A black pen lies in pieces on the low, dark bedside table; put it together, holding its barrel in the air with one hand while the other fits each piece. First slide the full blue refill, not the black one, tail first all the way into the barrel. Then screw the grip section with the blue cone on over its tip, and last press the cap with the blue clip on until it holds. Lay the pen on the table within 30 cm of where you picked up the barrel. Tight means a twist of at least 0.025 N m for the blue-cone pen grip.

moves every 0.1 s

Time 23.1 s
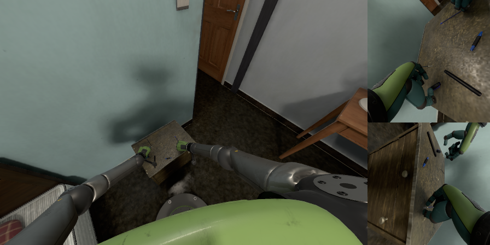C554 R497735363502583556400503499003t515534624i516560625m506543575r490540566l478539560e547624298 L430729341475597506477500403015t518474606i517432608m507456575r490460566l479461559e411622260

hold
hold
Rt500505500i500496500
R500501500
Rt500505500
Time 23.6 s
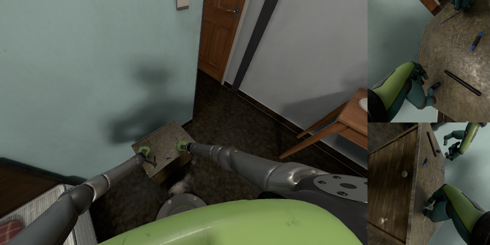C554 R497735363502583556400503499000t515537624i516558626m506543575r490540566l478539560e546624298 L430729341475597506477500403015t518474606i517432608m507456575r490460566l479461559e411622260

Rt500505500i501495500
Rt500504500i501495500
R502502500t500504500i501494500
Rt500504499i501495498m500500499
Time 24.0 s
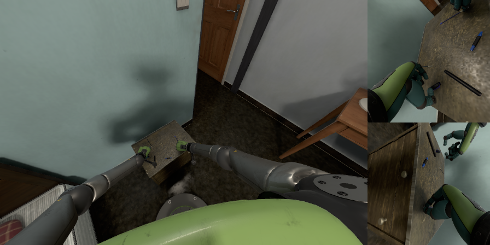C554 R496735363502583556400503499000t515541625i516555626m506543575r490540566l478539560e546624298 L430729341475597506477500403015t518474606i517432608m507456575r490460566l479461559e411622260

Rt500508497i501491496m500500497r500501498l500500498
Ri501492497r500500497l501500497
Rt501510497i502492497m500500497
Rt501511497i502492497m500500497r500500497l501501497
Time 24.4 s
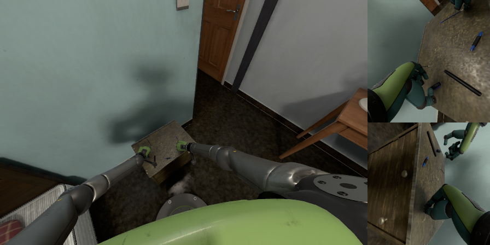C554 R497735363502583556400503499000t515541625i517551625m506543572r490540564l479539557e545624298 L430729341475597506477500403015t518474606i517432608m507456575r490460566l479461559e411622260

Rm500500497r500500497
Rt501512497i501492497m500500497
Rr500501498l500501499
Ri501491497
Rt501513497l500500499
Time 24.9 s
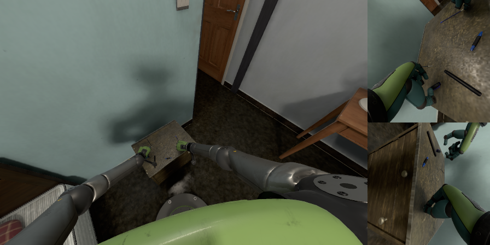C554 R497735363502583556400503499000t514541625i517551625m506543568r490541560l479541555e545624298 L430729341475597506477500403015t518474606i517432608m507456575r490460566l479461559e411622260

hold
Re501503496
hold
Re499503495
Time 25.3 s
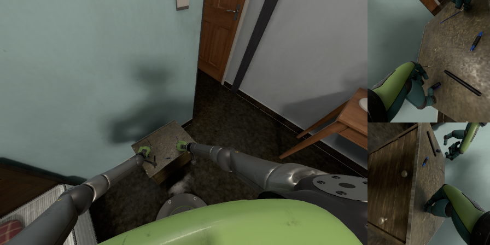C554 R497735363502583556400503499000t514542626i517552626m506543568r490541560l478540554e546625298 L430729341475597506477500403015t518474606i517432608m507456575r490460566l479461559e411622260

hold
Re498503494
hold
hold
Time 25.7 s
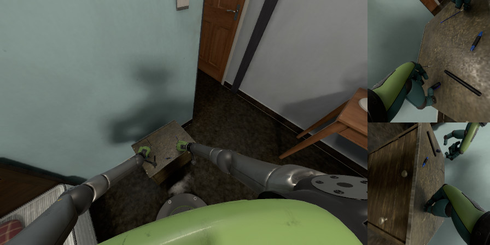C554 R497735363502583556400503499000t514542626i517552626m506543568r490541560l478540554e546626296 L430729341475597506477500403015t518474606i517432608m507456575r490460566l479461559e411622260

R501501500e497503495
Re497504493
hold
R500501499500501500500
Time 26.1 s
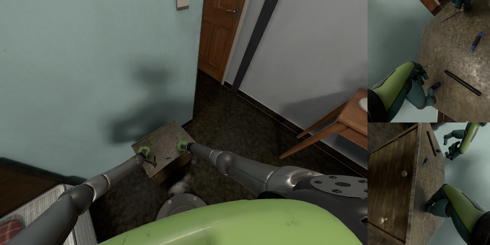C554 R497735363502583556400503499000t514542626i517552626m506543568r490541560l478540554e545627294 L430729341475597506477500403015t518474606i517432608m507456575r490460566l479461559e411622260

R499501498499503500500
R497501497498505500500e501504493
R494501495497509501500
R492501493496513502500t503512497i501491497
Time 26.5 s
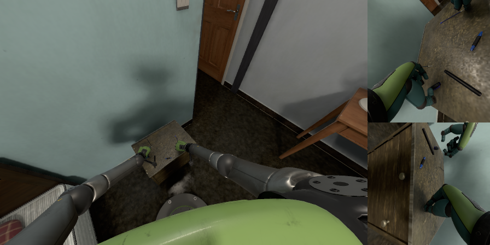C554 R495735361507585553401502510000t512543625i517548625m506544568r490541560l478540554e546628292 L430729341475597506477500403015t518474606i517432608m507456575r490460566l479461559e411622260

R490500492495515502500t503503499i499502500
R489500492495516501500t504500499m500500503r500500502l500499502
R489500492495517501500t505513496i502489496r500500503l500499503
R488501491495516502500t505517495i502486495m500500499r500501500l501500500
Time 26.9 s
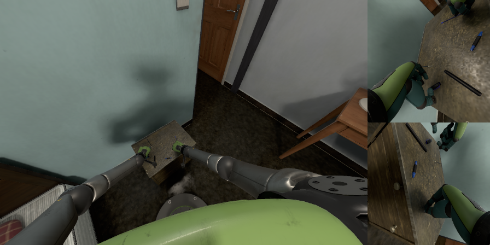C554 R492735358516588545405502531000t511542625i517550625m506544570r490541562l478539556e546629289 L430729341475597506477500403015t518474606i517432608m507456575r490460566l479461559e411622260

R489501491495515502500t505518495m500500497r500500497l501501498
R490500492495514502500i502487495r500500497
R494500495497510501500t507516495i502489495m500500497r500500497l500501498
R496500497498506501500t506509498i501496499m500500497r500501497l500501498
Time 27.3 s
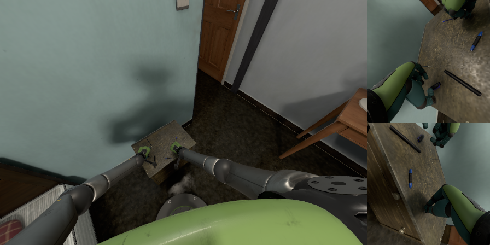C554 R488735355522591535413502549000t509543625i517548625m506544567r490541559l479541553e543630287 L430729341475597506477500403015t518474606i517432608m507456575r490460566l479461559e411622260

Rt506508498m500500498r500501499l500501499
Ri502496499m500500501r500500501l500500501
Rt505508497
R499501499i502496498r500500502l500499502
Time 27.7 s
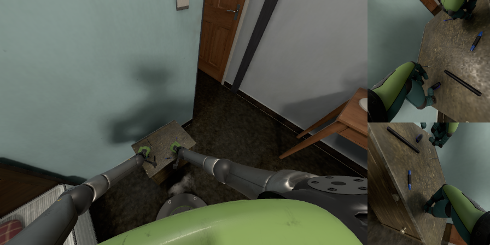C554 R488735355522591534414502551000t510542625i519549625m506544567r490542559l478541553e542630287 L430729341475597506477500403015t518474606i517432608m507456575r490460566l479461559e411622260

Rt504499499i500504501m500500503r500499503l501499502
Rt503499499m500499505r500499504l501499504
Rm500499505r500499504
Rm500500504r500500504l500499503
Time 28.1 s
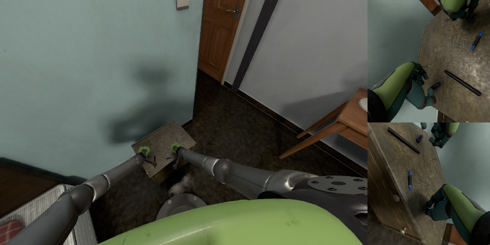C554 R487735355522591534414502550000t511539624i519548625m506543572r490541564l479540557e542630287 L430729341475597506477500403015t518474606i517432608m507456575r490460566l479461559e411622260

Rt503503499i500504501
hold
Rt503504499
Rr500500499
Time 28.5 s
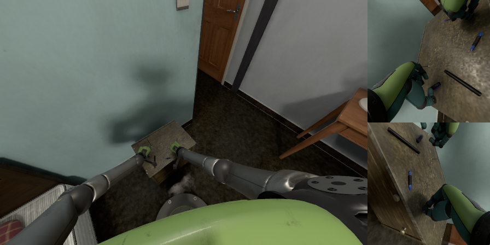C554 R487735355522591534414502550000t511539624i519547624m506544573r491541565l479539559e542630287 L430729341475597506477500403015t518474606i517432608m507456575r490460566l479461559e411622260

Rm500500499
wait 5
Rt502503499
hold
hold
Rt502504499l500500499
hold
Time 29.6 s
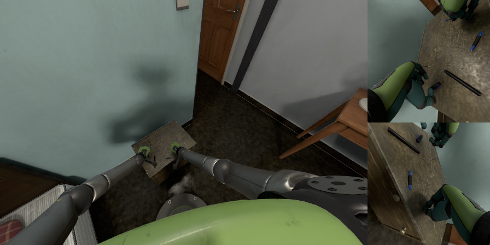C554 R487735355522591534414502550000t511539624i519547624m506544572r491541565l479539559e542630287 L430729341475597506477500403015t518474606i517432608m507456575r490460566l479461559e411622260

Rm500500499r499500499
Ri501504501
hold
R501501500
Rt502503499
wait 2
Rl501501500
Rt502504499i500503501
Rr500500499l500500499
